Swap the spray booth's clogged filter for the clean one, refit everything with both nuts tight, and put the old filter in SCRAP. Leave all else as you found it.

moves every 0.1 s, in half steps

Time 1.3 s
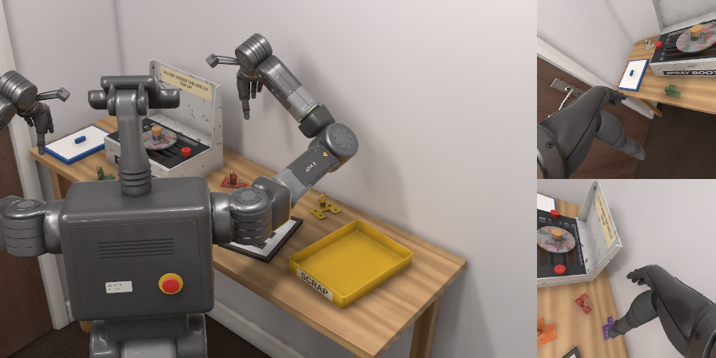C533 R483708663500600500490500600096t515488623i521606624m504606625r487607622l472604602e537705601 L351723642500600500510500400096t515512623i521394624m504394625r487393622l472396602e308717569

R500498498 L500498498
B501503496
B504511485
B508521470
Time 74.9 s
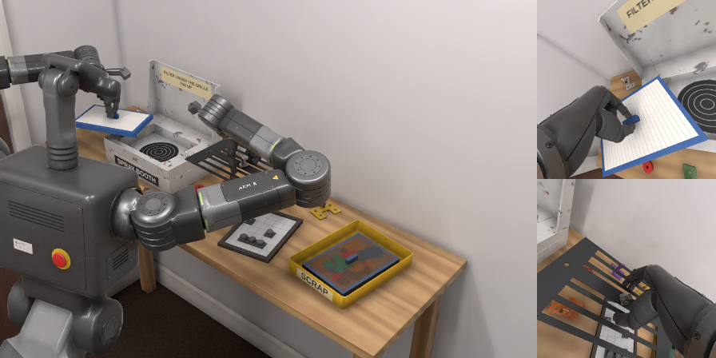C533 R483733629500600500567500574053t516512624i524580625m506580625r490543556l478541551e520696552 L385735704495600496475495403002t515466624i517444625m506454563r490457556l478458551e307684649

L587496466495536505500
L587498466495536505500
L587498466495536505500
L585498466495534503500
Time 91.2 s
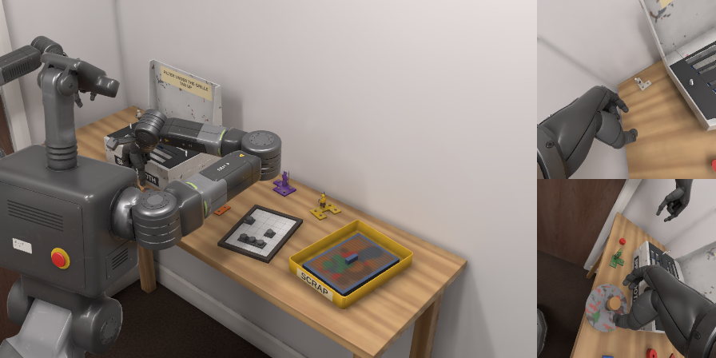C533 R408753645500600500445500584059t515509624i524584625m506584625r490540566l478539560e494706594 L358735726500600500448500415023t515479624i515427625m506457574r490460566l478461560e295694645

R503516497t500505500i500495500m500495500
R503532495
R503540495t500505500i500495500m500495500
R503536497t500504500i500495500m500495500
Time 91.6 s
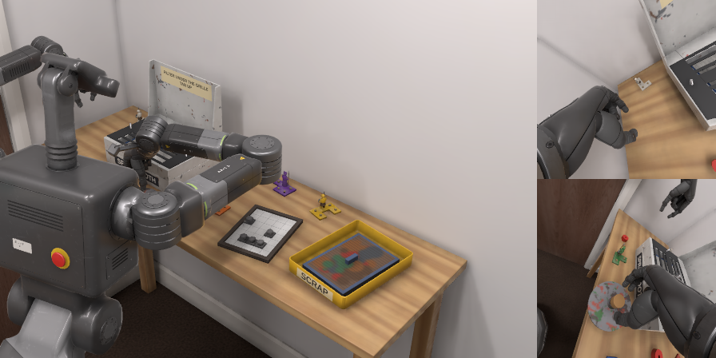C533 R408759645500600500445500584050t515514624i524579625m506579625r490540566l478539560e495710594 L358735726500600500448500415023t515479624i515427625m506457574r490460566l478461560e295694645

R503532497t500504500i500495500m500495500
R500526498t500504500i500495500m500495500
R500514498t500504500i500495500m500495500
Rt500504500i500495500m500495500
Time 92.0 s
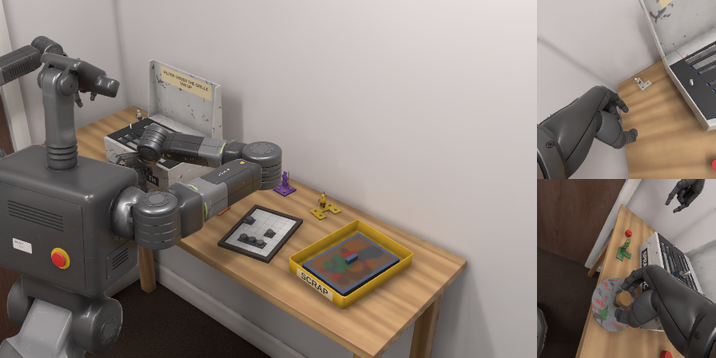C533 R408764645500600500445500584038t515519624i524572625m506572625r490540566l478539560e495713593 L358735726500600500448500415023t515479624i515427625m506457574r490460566l478461560e295694645

Rt500504500i500495500m500495500
Rt500504500i500495500m500495500
Rt500504500i500495500m500495500
Rt500505500i500495500m500495500
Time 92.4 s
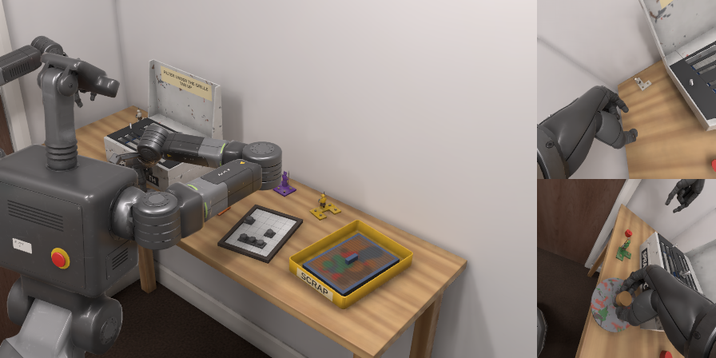C533 R408764645500600500445500584027t515524624i524566625m506566626r490540566l478539560e495713593 L358735726500600500448500415023t515479624i515427625m506457574r490460566l478461560e295694645

Rt500505500i500495500m500494500
Rt499500500i500497500m500499500
Rt500507498i499498499m500497498r500500499l501500499
Rt501514496i499496498m500495497r500500497l501500497
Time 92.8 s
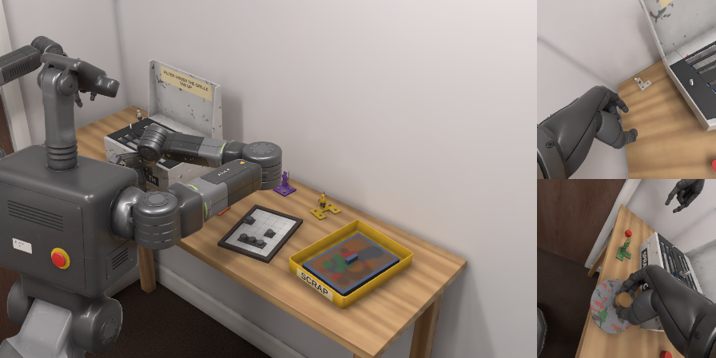C533 R408764645500600500445500584024t515524625i524563626m506563626r490540566l479539560e495713593 L358735726500600500448500415023t515479624i515427625m506457574r490460566l478461560e295694645

Rt502519495i499493498m500492497
Ri499492498m500492497r500500497l501500497
R500490498500504500500m499491497r500500497l501501497
R500476498500510500500i498492497m499491496r500500497
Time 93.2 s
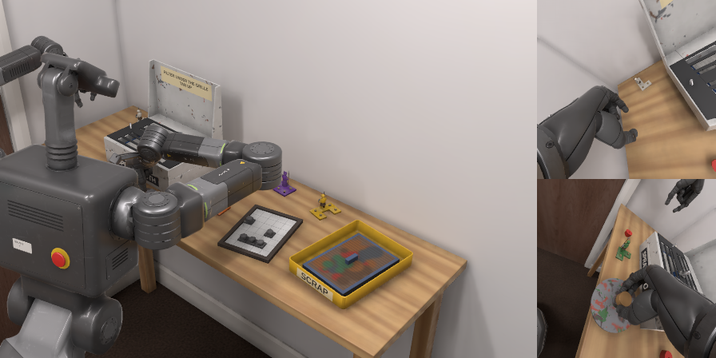C533 R408764645500600500446500584022t515527624i524563625m506564625r490540562l479539556e495713593 L358735726500600500448500415023t515479624i515427625m506457574r490460566l478461560e295694645

R500456498500518500500r500500497l500500498
R501438496500528500500r500500497l500500498
R499428496500534500500
R499420498500536500500
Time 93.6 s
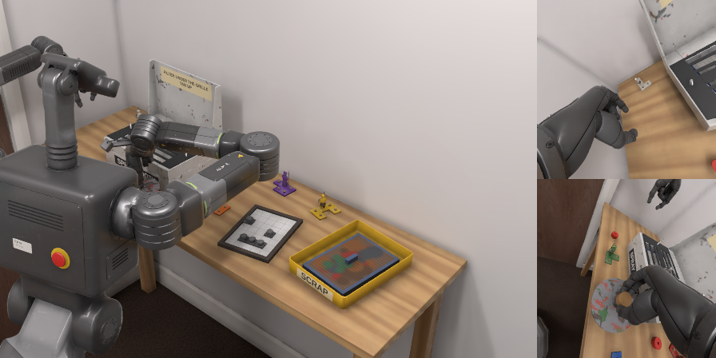C533 R408753645500600500462500593021t515527624i523563625m506563625r490540558l479540553e493706595 L358735726500600500448500415023t515479624i515427625m506457574r490460566l478461560e295694645

R500418498500536500500i499492498m500492497r500501499l500501499
R502420499500534500500
R505434505500534500500
R507450520500534500500r499501499l500501499
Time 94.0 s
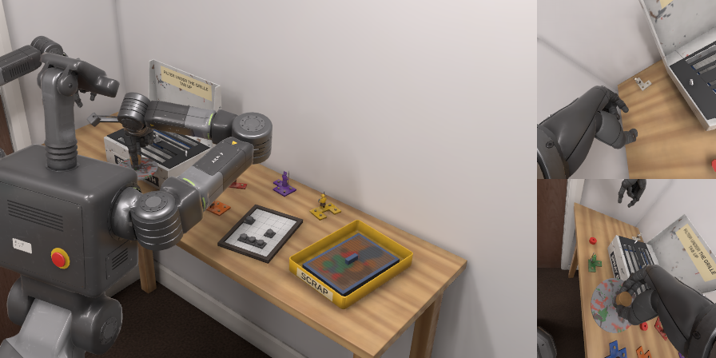C533 R409737645500600500487500599021t515527624i524563625m506563625r491540558l479541552e488696597 L358735726500600500448500415023t515479624i515427625m506457574r490460566l478461560e295694645

R513470538500534498500
R516486558500534498500
R521496569500536500500r500501499
R523498572500538500500
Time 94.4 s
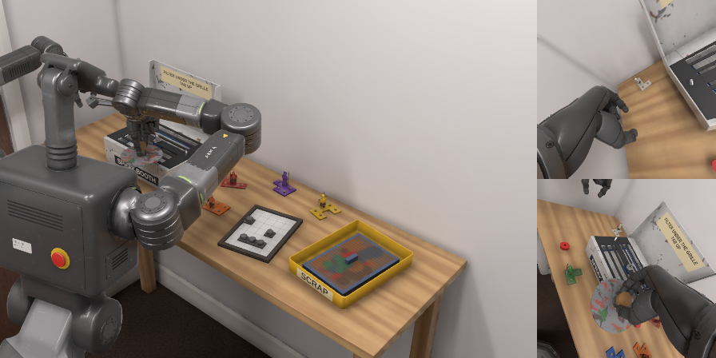C533 R411734657500600499512501599021t515527624i524563625m506563625r490541557l478541551e482692601 L358735726500600500448500415023t515479624i515427625m506457574r490460566l478461560e295694645

R523498572502538500500
R523498572502536499500
R522498574502536499500 L501496496
R522496574502538500500
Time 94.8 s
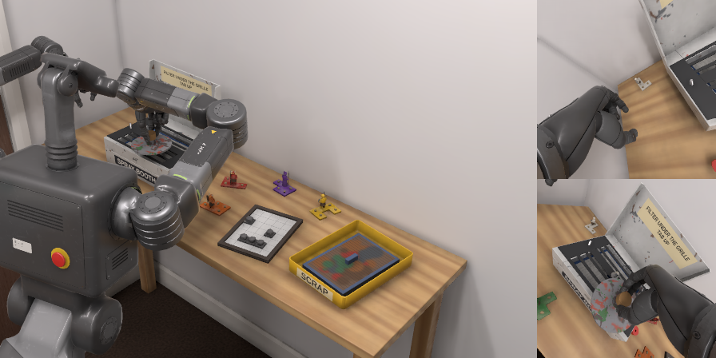C533 R416734673500600500538500592021t515527624i524563625m506563625r490542556l478541551e473692605 L358735726500600500448500415023t515479624i515427625m506457574r490460566l478461560e295694645

R519498573500538500500
R515500570500538500500
R502502558502532499500
R490502541502526499500
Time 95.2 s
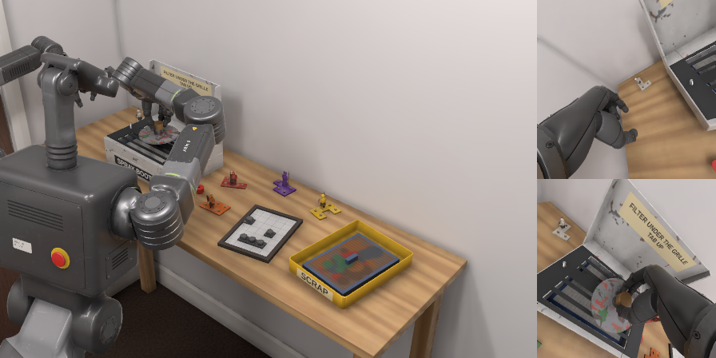C533 R419734688500600499561501579021t515527624i524563625m506563625r490542556l478541551e459692610 L358735726500600500448500415023t515479624i515427625m506457574r490460566l478461560e295694645

R484500521502516499500
R492498506
hold
Rt500517496r500501499
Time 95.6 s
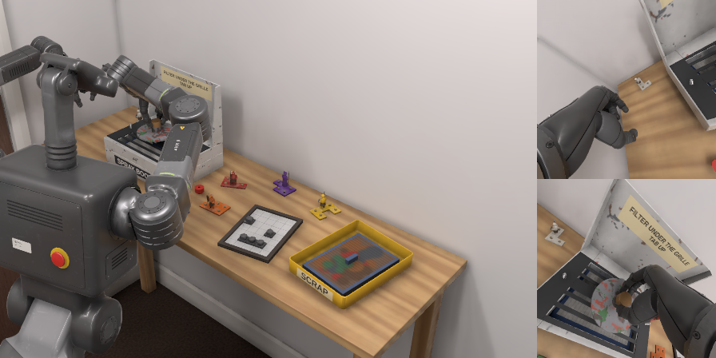C533 R417735691501600500567500575021t515527624i524563625m506563625r490542556l478541551e452692611 L358735726500600500448500415023t515479624i515427625m506457574r490460566l478461560e295694645

hold
hold
hold
R499500498
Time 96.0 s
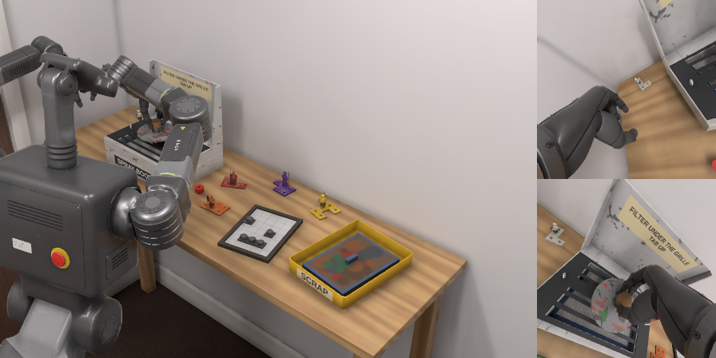C533 R417735691501600500566500575021t514527624i524563625m506563625r490543556l478541551e452692611 L358735726500600500448500415023t515479624i515427625m506457574r490460566l478461560e295694645

R500504498
R502506499
R503504497
R503502497
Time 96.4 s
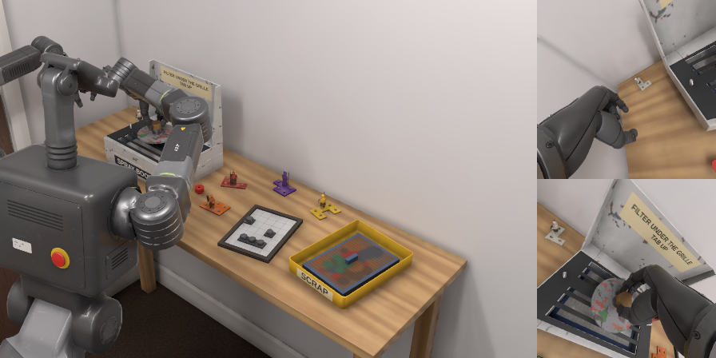C533 R417736691501600500566500575021t514527624i524563625m506563625r490543556l478541551e452693611 L358735726500600500448500415023t515479624i515427625m506457574r490460566l478461560e295694645

R502500499
R500500500
hold
R499500498
